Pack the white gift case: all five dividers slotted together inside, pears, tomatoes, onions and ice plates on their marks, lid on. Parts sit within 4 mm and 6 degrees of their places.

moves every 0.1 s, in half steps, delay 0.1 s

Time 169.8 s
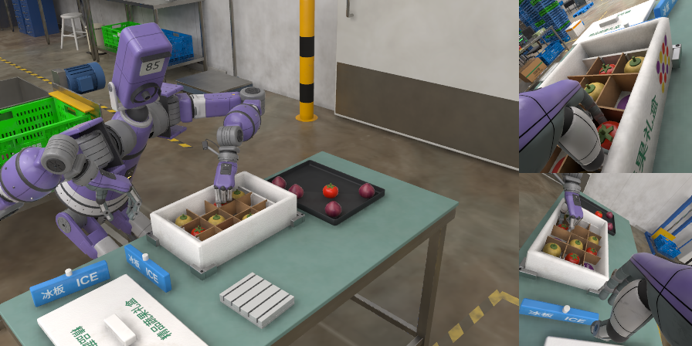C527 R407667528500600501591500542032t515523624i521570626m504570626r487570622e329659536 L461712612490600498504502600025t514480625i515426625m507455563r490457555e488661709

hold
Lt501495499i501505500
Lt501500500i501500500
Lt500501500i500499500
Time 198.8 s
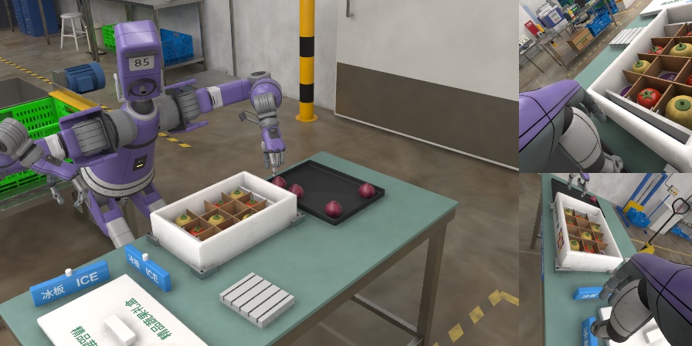C527 R369667549500600501600500509032t515523624i521570626m504570626r487570622e298659582 L503695639496600495471503596036t515488624i515418625m506457574r490460566e495654738

L521518565502536499500
L520518561502534499500
L517518553502530499500
L513518542502524499500
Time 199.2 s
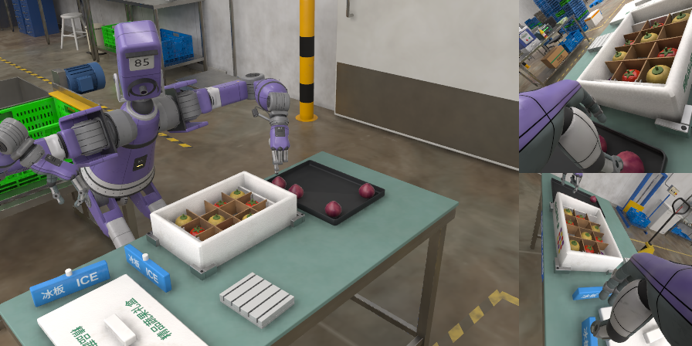C527 R369667549500600501600500509032t515523624i521570626m504570626r487570622e298659582 L507699653495600497496503600036t515488624i515418625m506457574r490460566e489658748

L508522527502514499500
L505526513502508499500
L501518504
L500506500
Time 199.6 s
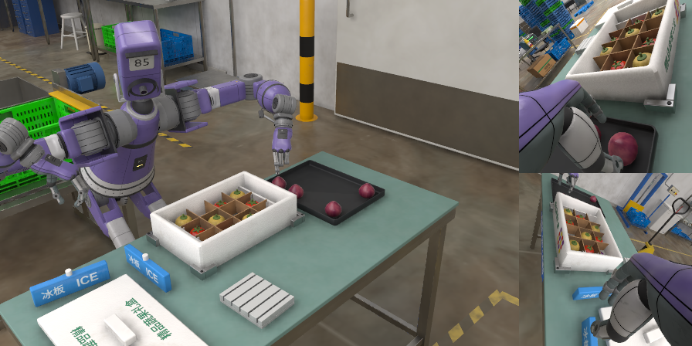C527 R369667549500600501600500509032t515523624i521570626m504570626r487570622e298659582 L509704658495600498505502600036t515488624i515418625m506457574r490460566e486659751

hold
hold
L502516495
L503534490
L502544493
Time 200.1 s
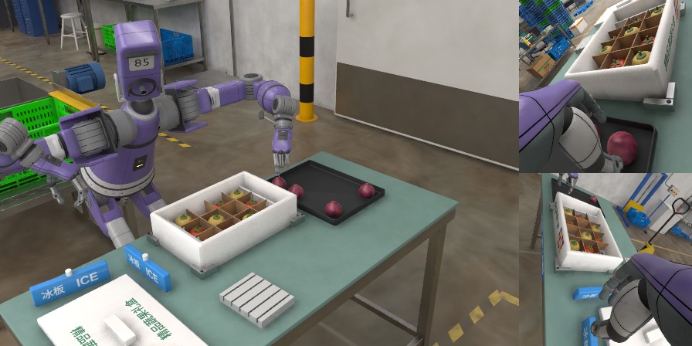C527 R369667549500600500600500509032t515523624i521570626m504570626r487570622e298659582 L509704658495600498505502600036t515488624i515418625m506457574r490460566e487659750

L501548497499500498500
L499540498
L499526498
L500514500
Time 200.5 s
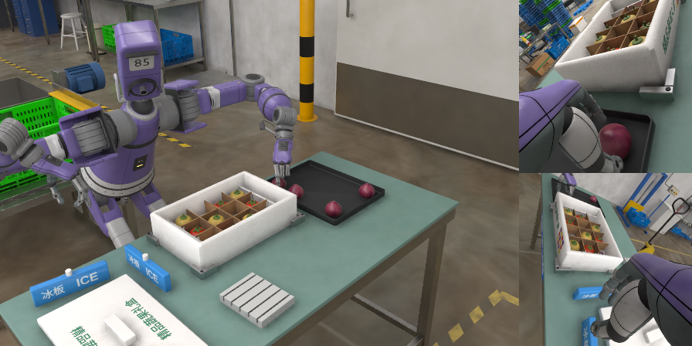C527 R369667549500600500600500509032t515523624i521570626m504570626r487570622e298659582 L509714657496600498505502600036t515488624i515418625m506457574r490460566e487660749

hold
hold
hold
Lt500494500i500505500
hold
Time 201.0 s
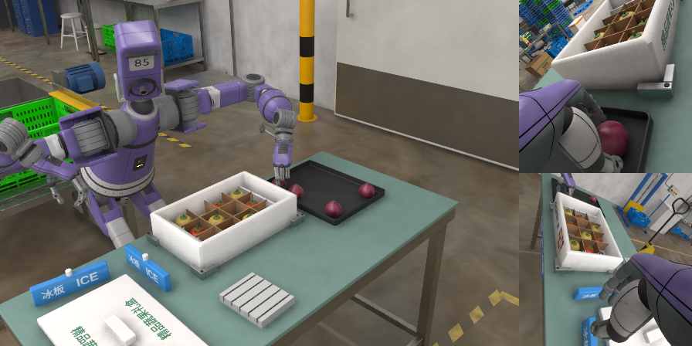C527 R369667549500600500600500509032t515523624i521570626m504570626r487570622e298659582 L509717657496600498505502600036t515488624i515418625m506457574r490460566e487660749

Li500505500
Lt500496500i500505500
Lt500501500i500502500
Lt501497500i501504500r500500499
Lt501492499i501508499m500500497r500500497
Lt501488498i501511498
